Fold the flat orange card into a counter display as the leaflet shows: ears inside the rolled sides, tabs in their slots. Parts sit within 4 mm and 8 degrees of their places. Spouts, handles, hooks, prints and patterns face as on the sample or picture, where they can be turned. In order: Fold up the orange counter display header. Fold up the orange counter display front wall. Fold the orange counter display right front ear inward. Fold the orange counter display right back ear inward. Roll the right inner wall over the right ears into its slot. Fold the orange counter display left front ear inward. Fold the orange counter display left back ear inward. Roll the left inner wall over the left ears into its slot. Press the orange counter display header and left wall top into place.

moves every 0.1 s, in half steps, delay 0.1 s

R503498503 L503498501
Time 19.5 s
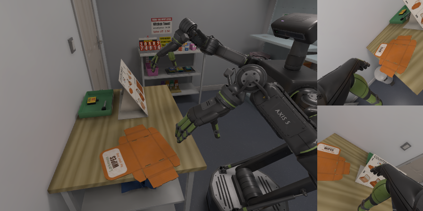C532 R509572462501600500400501507096t515488623i521606624m504606625r487607622l472604602e577556514 L530586352500600500600500494096t515512623i521394624m504394625r487393622l472396602e601583311

R503494503 L503494503
R503482501e499486498 L502482504e498486501
R503468501e499470498 L502466504e500470500
R501456502e499458498 L503454501e500458500
R502448504e500454496 L503448501e496454502
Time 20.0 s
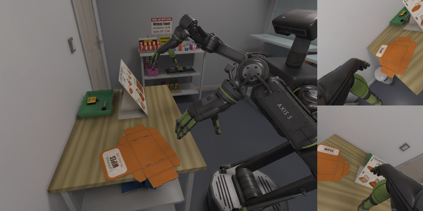C532 R509568462501600500400501507096t515488623i521606624m504606625r487607622l472604602e577553514 L530581352500600500600500494096t515512623i521394624m504394625r487393622l472396602e601579311

R503448503e500454496 L502448504e495456503
R503454503e499458498 L503454503e496460502
R503456501e499458498 L503456501e500458500
R503454501e499456498 L503454501e500456500
R503456501e499456498 L503452501e500456500
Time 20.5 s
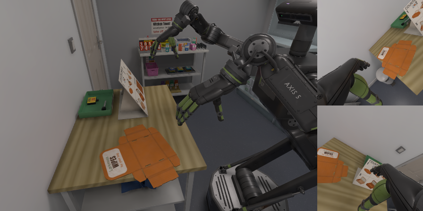C532 R509554462501600500400501507096t515488623i521606624m504606625r487607622l472604602e577540514 L530568352500600500600500494096t515512623i521394624m504394625r487393622l472396602e600567311

R503454503e499458498 L503452503e500456500
R503456503e499460498 L503456503e500458500
R503460503e499462498 L503460503e500460500
R503466503e498466501 L501466502e502464499
R502478504e497476503 L501478502e504474498
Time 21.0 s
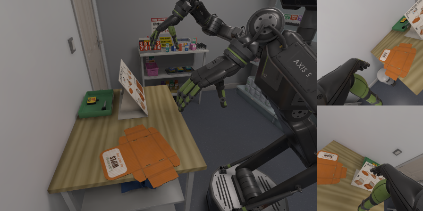C532 R509543462501600501400501507096t515488623i521606624m504606625r487607622l472604602e577529514 L530557352500600500600500494096t515512623i521394624m504394625r487393622l472396602e600555311

Re498490501
L503498503
hold
hold
hold
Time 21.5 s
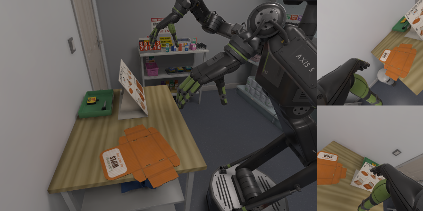C532 R509542462501600500400501507096t515488623i521606624m504606625r487607622l472604602e577526514 L530556352500600500600500494096t515512623i521394624m504394625r487393622l472396602e601552311

B502501504
R503498501 B507505517
B513510535
B518514550
B521516556
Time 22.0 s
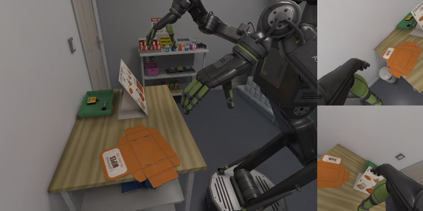C532 R504542450501600500400501500096t515488623i521606624m504606625r487607622l472604602e570526508 L533555342500600499600500501096t515512623i521394624m504394625r487393622l472396602e604552306

B520515552
B516511539
B508506521
hold
hold
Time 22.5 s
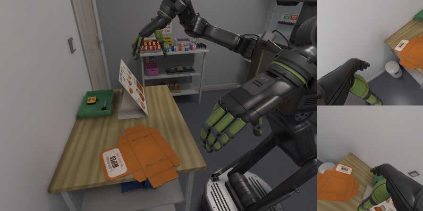C532 R494542420501600501401501485096t515488623i521606624m504606625r487607622l472604602e550526488 L538556318500600500599500515096t515512623i521394624m504394625r487393622l472396602e617552293

hold
hold
hold
hold
hold
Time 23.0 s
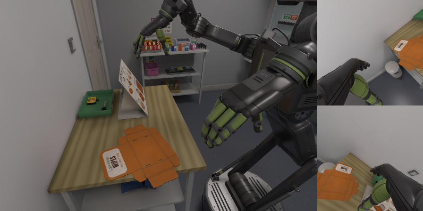C532 R495542422501600501401501486096t515488623i521606624m504606625r487607622l472604602e550526487 L539556319500600500599500515096t515512623i521394624m504394625r487393622l472396602e617552294

hold
hold
hold
R502500499
R500504496497498499500
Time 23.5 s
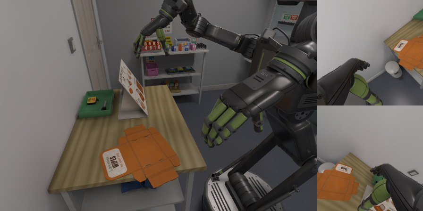C532 R495542422501600501401501486096t515488623i521606624m504606625r487607622l472604602e550526488 L539555319500600500599500515096t515512623i521394624m504394625r487393622l472396602e617552294

R503512492494496496500
R505518487490496492500e497508499
R506524480486494489500e497510499
R509530472483492486500e496516500
R511538466476490482500e492524502
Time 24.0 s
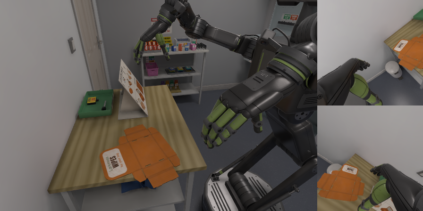C532 R496547417508599492402506481096t515488623i521606624m504606625r487607622l472604602e550528488 L539556319500600500599500515096t515512623i521394624m504394625r487393622l472396602e616552294

R512540459470490478500e493526503
R516540453467492476500e492530502
R520538449461494474500e490536502
R521534444455496470500e493538503
R522526442449500466500e494540505
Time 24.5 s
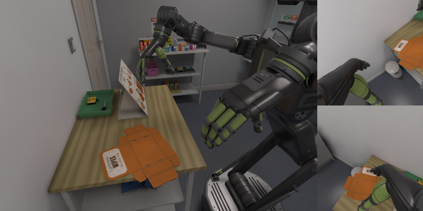C532 R500558403531588464407520469096t515488623i521606624m504606625r487607622l472604602e548535489 L539556319500600500599500515096t515512623i521394624m504394625r487393622l472396602e617552294

R519516441445506462500e493544503
R514498440439512458500e492544502
R504484443437518454500e496544502
R496468449434524451500e496542500
R487452458434530447500e497540499 Le496504500
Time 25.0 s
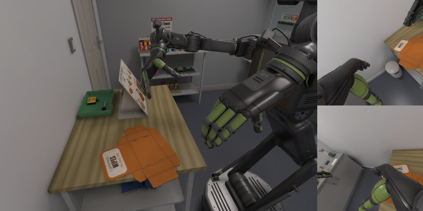C532 R504557384550540423414536463096t515488623i521606624m504606625r487607622l472604602e546546490 L539556319500600500599500515096t515512623i521394624m504394625r487393622l472396602e617552294

R477434469431532441500e499538498
R470428478429534438500e500538496
R463416491428534434500e498528490
R456418505428532430500 Le497502499
R450426521426530426500
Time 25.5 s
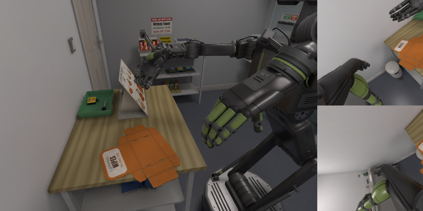C532 R494535376521459411430556457096t515488623i521606624m504606625r487607622l472604602e546555490 L539556319500600500599500515096t515512623i521394624m504394625r487393622l472396602e616552294

R449428537424528425500
R447452548425524422500
R446470556422522422500e501528484
R449492561422522422500e501526484
R456512567422520422500e501526484
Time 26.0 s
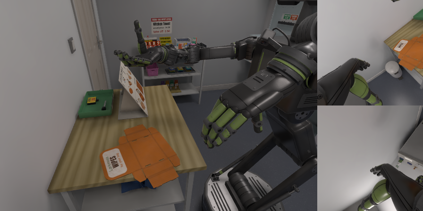C532 R476520389455419462460556428096t515488623i521606624m504606625r487607622l472604602e546562487 L539556319500600500599500515096t515512623i521394624m504394625r487393622l472396602e617552294

R460532567423520423500e502524486
R468550565424524425500e502518486
R477570564426526426500e501518484
R486580560428526425500e501516484
R494592554430530424500e501512484
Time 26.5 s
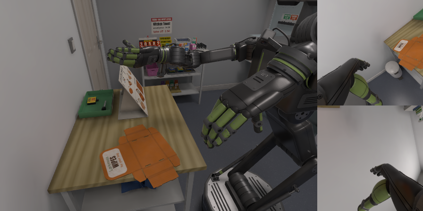C532 R465536409409467523470519407096t515488623i521606624m504606625r487607622l472604602e547567484 L539556319500600500599500515096t515512623i521394624m504394625r487393622l472396602e616552294

R503596549432534424500e500504480
R509600544434538423500e498496481
R514592535441538426500e495484480
R518574525449536433500e495480480
R521554517457534440500e495474480
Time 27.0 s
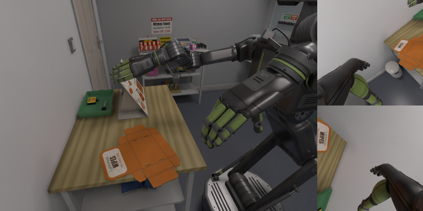C532 R467565420428552547443494418096t515488623i521606624m504606625r487607622l472604602e546568481 L539556319500600500599500515096t515512623i521394624m504394625r487393622l472396602e616553294

R523542511462530447500e495472485
R523528507467528453500e496470486
R522518505472526458500e498474486
R521510502474522463500e498476486
R520506500479520468500e499476489
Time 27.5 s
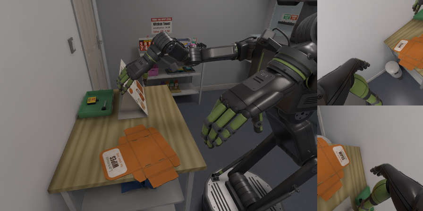C532 R474576422474589537421502438096t515488623i521606624m504606625r487607622l472604602e545561477 L539556319500600500599500515096t515512623i521394624m504394625r487393622l472396602e616553294

R520502500481516473500e498480492
R517498499485514476500e501486488
R515496500487512482500e500488491
R513498500491508486500e499488494
R508498503493506490500
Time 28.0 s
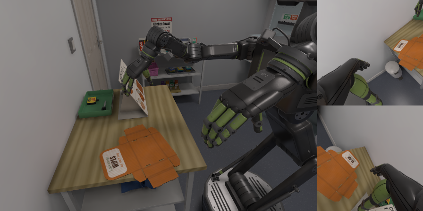C532 R480577420499597524415512449096t515488623i521606624m504606625r487607622l472604602e545556475 L539556319500600500599500515096t515512623i521394624m504394625r487393622l472396602e616553294

R505496502
hold
R503498503500500500500
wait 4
R503496503
R504496505
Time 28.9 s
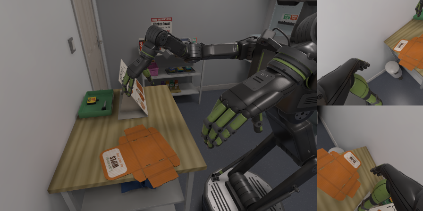C532 R481577420503597522415514450096t515488623i521606624m504606625r487607622l472604602e545555475 L539556319500600500599500515096t515512623i521394624m504394625r487393622l472396602e616553294

hold
hold
R499504503 L498504505
R485540500 L477532522497506499500
R469580499 L451564538496510495500
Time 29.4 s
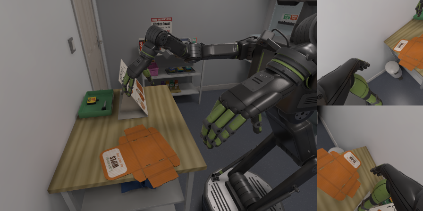C532 R480578420503598522414514450096t515488623i521606624m504606625r487607622l472604602e545555475 L538557320500600500599500515096t515512623i521394624m504394625r487393622l472396602e616553294

R460602499 L440580546494512496500
R459602497 L438580546494514496500
R462598498 L442578547494514496500
R466594498 L446574545495512498500
R473576499 L458558537495508498500e465516520
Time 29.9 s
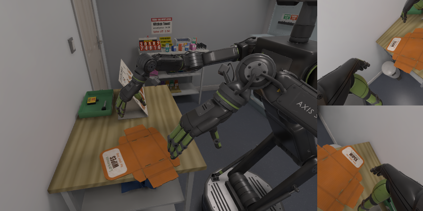C532 R469606419504597522415515450096t515488623i521606624m504606625r487607622l472604602e546565469 L521579331504600494600496502096t515512623i521394624m504394625r487393622l472396602e605560299

R481556498498500501500 L469544528497506499500e473510517
R486548498 L473534523497506499500e473516519
R487544500 L472538526497508499500
R493526503 L460552532495508498500
R503508503 L451566538495510498500
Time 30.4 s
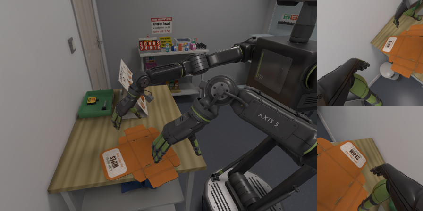C532 R463621418504598522414514450096t515488623i521606624m504606625r487607622l472604602e549564454 L512592338506599491600494495096t515512623i521394624m504394625r487393622l472396602e597565304

L466546531497508499500
hold
hold
L504496500
hold
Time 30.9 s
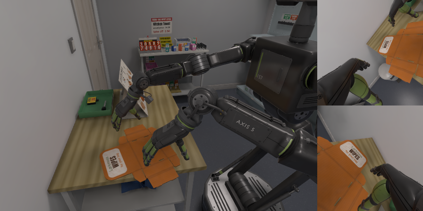C532 R462622418503598522414514450096t515488623i521606624m504606625r487607622l472604602e550563452 L506600343506599489599493491096t515512623i521394624m504394625r487393622l472396602e591569309

hold
R505498506 L500496504
L503494505
hold
hold
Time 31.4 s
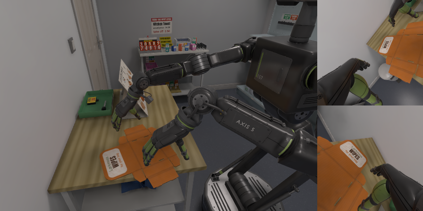C532 R462622418503598522414514450096t515488623i521606624m504606625r487607622l472604602e550563452 L506600343506599489599493491096t515512623i521394624m504394625r487393622l472396602e591569309

hold
hold
B502500500
B509500500
L499498503 B521500500
B530500500
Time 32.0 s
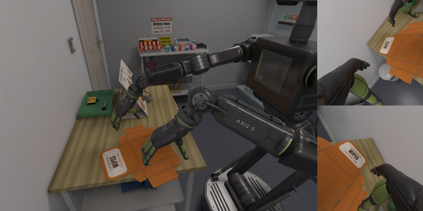C532 R461621418503598522414513450096t515488623i521606624m504606625r487607622l472604602e549563451 L504599343506599489599493491096t515512623i521394624m504394625r487393622l472396602e589569309

B533500500
B530500500
B520500500
hold
hold
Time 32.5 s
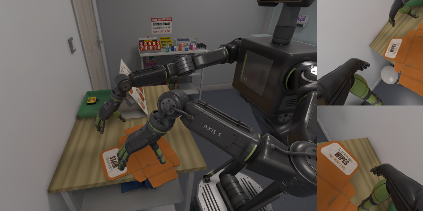C532 R444623415504598522414515450096t515488623i521606624m504606625r487607622l472604602e534563449 L487601340507599489599492491096t515512623i521394624m504394625r487393622l472396602e574569307

hold
hold
L492504502499500498500
hold
hold
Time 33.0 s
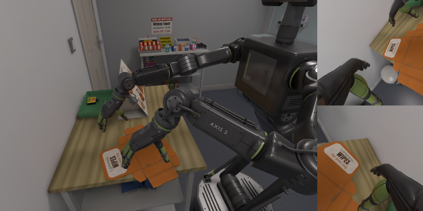C532 R447622416503598522414514450096t515488623i521606624m504606625r487607622l472604602e534563449 L490600341507599488599492492096t515512623i521394624m504394625r487393622l472396602e575569307

hold
hold
hold
R514504507 L499510507500502500500
R526516508 L493522514497504499500
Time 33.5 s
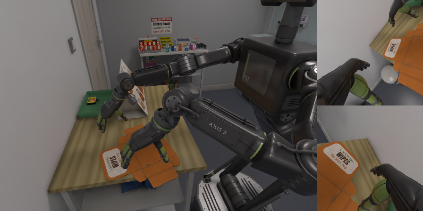C532 R447621416503598522414514450096t515488623i521606624m504606625r487607622l472604602e534563449 L490600341506599488599493491096t515512623i521394624m504394625r487393622l472396602e575568307

R532526512e493550567 L493526519497504499500
R533524509e497532552 L493522519497504499500
R531520505 L496524515497504499500
R530520504 L498524514499504498500
R528518503501500502500 L495528518499504498500
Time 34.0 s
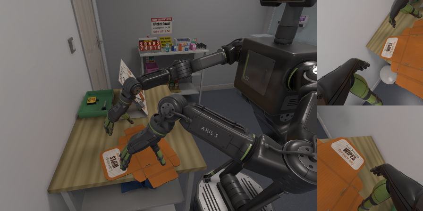C532 R454628417503598522414514450096t515488623i521606624m504606625r487607622l472604602e532575466 L488607344507599486599491488096t515512623i521394624m504394625r487393622l472396602e573571309

R519512502 L487550528497508497500
L480578542494512496500
R502498504 L478592552494514496500
L478586548493512499500
L487554530496508500500
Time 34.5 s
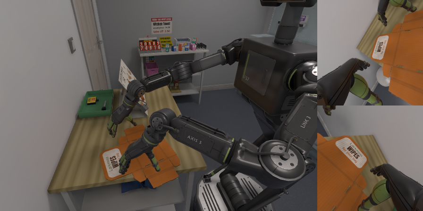C532 R457631418503597522414514450096t515488623i521606624m504606625r487607622l472604602e533578470 L483626354510598481597486479096t515512623i521394624m504394625r487393622l472396602e568578317

L497516512
hold
hold
hold
hold
R503530501 L503528503
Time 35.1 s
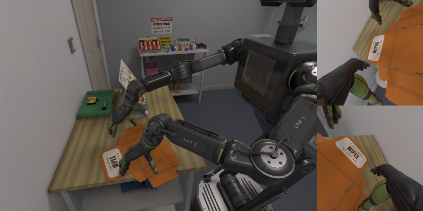C532 R457631418503597522414514450096t515488623i521606624m504606625r487607622l472604602e533578470 L481631356509598480596486477096t515512623i521394624m504394625r487393622l472396602e566581321

R504558500499498498500 L506556504e502518510
R505560502 L505556502
R503542503 L503540501
R505526502 L503526503
R505514502 L503512503
